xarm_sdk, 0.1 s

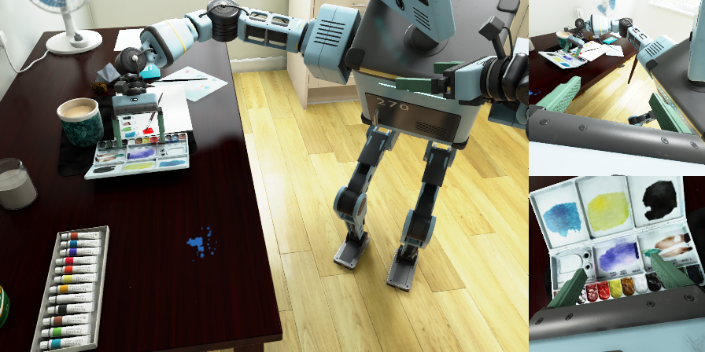R 574 -601 780, 47 39 -79, 63 -78 -1, 102. L 469 49 1082, -33 -88 -33, -93 37 -6, 110. Camera 1241 142 1452, -67 -37 -65, -48 88 0
right.set_servo_cartesian([573.9, -600.9, 780.1, -179.3, -37.5, 38.4])
right.set_gripper_position(785)
left.set_servo_cartesian([468.6, 49.5, 1081.5, -169.5, -70.2, -121.8])
left.set_gripper_position(850)

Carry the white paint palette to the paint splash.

right.set_servo_cartesian([575.1, -601.0, 770.1, -179.4, -37.5, 38.4])
left.set_servo_cartesian([468.8, 49.2, 1081.4, -169.6, -70.2, -121.8])
